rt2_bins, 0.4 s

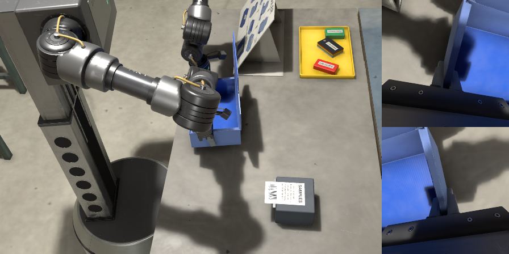R 428 -189 50, 21 0 -98, 1 -100 1, 8. L 427 56 48, 21 0 -98, 0 -100 0, 9. Base. Camera 486 -1194 1259, -8 66 -75, 99 0 -11

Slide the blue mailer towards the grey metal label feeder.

0 127 127 127 128 128 128 255 128 127 128 128 128 128 255 164 125 89
